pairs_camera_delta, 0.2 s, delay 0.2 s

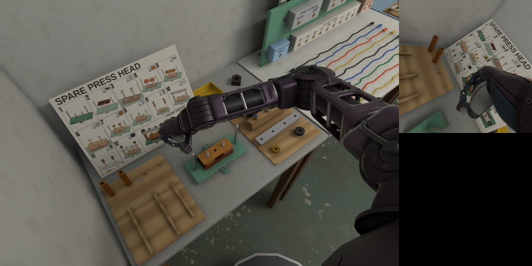R -79 35 725, 5 57 82, -90 -32 28, 5, tips 15 25 91, 16 48 92, 5 38 55, -8 34 49, -18 35 44. Base. Camera 741, -6 -58 -81

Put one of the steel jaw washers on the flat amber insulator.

position x=+70 y=-4 z=+7 rotation rx=-0.3 ry=+0.2 rz=-0.2 grip=-5 thumb thumb_x=+1 thumb_y=+4 thumb_z=-2 index index_x=+1 index_y=-5 index_z=-2 middle middle_x=+0 middle_y=+0 middle_z=+0 ring ring_x=+0 ring_y=+0 ring_z=+0 little little_x=+1 little_y=-1 little_z=+1 | base forward=+0 left=+0 turn_left=+0.0
